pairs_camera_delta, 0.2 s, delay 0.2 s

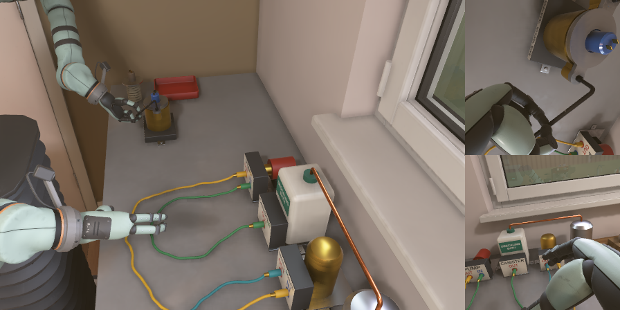R -167 103 672, 20 0 98, 97 15 -20, 81, tips 13 -10 103, 18 89 104, 3 90 105. L -258 -117 1104, 98 18 -13, 4 -74 -67, 0, tips 15 -32 91, 16 -43 92, 6 -38 52. Base. Camera 751, 1 -78 -63

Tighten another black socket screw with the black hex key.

R: position x=+0 y=+0 z=+0 rotation rx=+0.0 ry=+0.0 rz=+0.0 | L: position x=-17 y=-7 z=+9 rotation rx=+0.3 ry=+12.4 rz=+10.1 grip=+1 thumb thumb_x=+2 thumb_y=-17 thumb_z=-11 index index_x=+3 index_y=+16 index_z=-13 middle middle_x=+0 middle_y=+0 middle_z=+0 | base forward=+0 left=+0 turn_left=+0.0
